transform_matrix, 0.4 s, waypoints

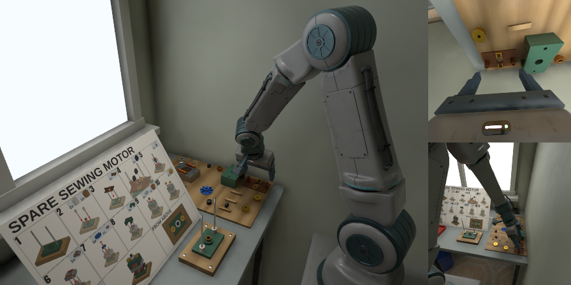R 381 -279 69, -5 -46 -89, 100 -10 -1, 87. Base. Camera 173 511 626, 37 -79 -48, -90 -43 1
matrix: 0.080 0.995 -0.053 0.381 0.882 -0.095 -0.461 -0.279 -0.464 -0.010 -0.886 0.069; gripper: 0.087
base: 0.000 0.000 0.000

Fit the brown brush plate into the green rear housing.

matrix: 0.049 0.998 -0.031 0.381 0.883 -0.058 -0.466 -0.286 -0.467 -0.005 -0.884 0.035
